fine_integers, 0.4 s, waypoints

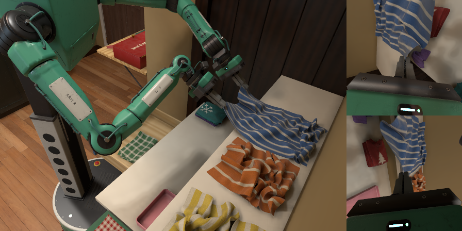R 711 -118 1227, 82 -24 -52, 49 -16 86, 2. L 799 19 1226, 71 -28 -65, -60 24 -76, 2. Base. Camera 649 -884 1812, -12 75 -66, 98 18 3
71148,-11751,122709,17772,13127,7529,184,79862,1884,122565,-13943,20588,-9556,190,0,0,0

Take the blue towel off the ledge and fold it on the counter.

62234,-7647,127144,17544,13931,7727,0,69661,6020,127153,-14138,22054,-8386,101,2,1,-2
